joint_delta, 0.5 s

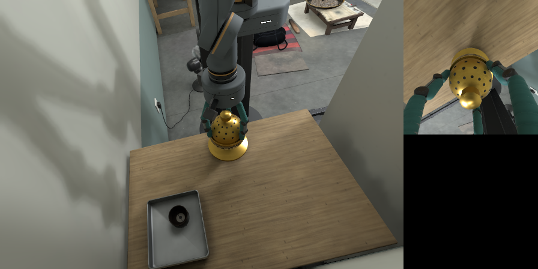R joints 0 20 29 133 -5 22 142, 478 -92 91, 0 0 -100, 22 -98 0, 94. Torso joints 763. Base. Camera 857 -140 597, -59 -5 -81, 11 98 -14

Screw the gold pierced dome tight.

R499501500500500500505534 B500500500
